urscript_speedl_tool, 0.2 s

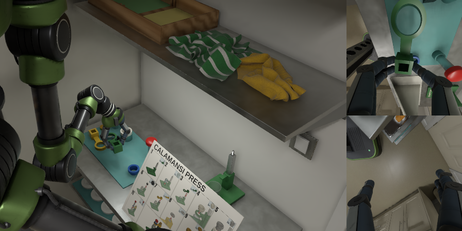R 243 974 394, 0 100 0, 100 0 7, 126, tips 0 -75 146, 12 74 147, -12 74 147. L -190 950 1086, 8 99 -15, 88 0 48, 30, tips 0 22 144, 12 -24 147, -12 -24 146. Base. Camera 1088, 2 59 80, 100 -4 0

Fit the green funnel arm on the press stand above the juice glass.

speedl(in_tool([0.000, 0.000, 0.000, 0.00, 0.00, 0.00]), a=5) # right
rq_move(0) # right
set_thumb([0.000, 0.000, 0.000]) # right
set_index([0.000, 0.000, 0.000]) # right
set_middle([0.000, 0.000, 0.000]) # right
speedl(in_tool([-0.061, 0.095, -0.110, -0.01, 0.05, 0.72]), a=5) # left
rq_move(225) # left
set_thumb([0.000, 0.000, 0.000]) # left
set_index([0.000, 0.000, 0.000]) # left
set_middle([0.000, 0.000, 0.000]) # left
set_base([0.000, 0.000, 0.00])
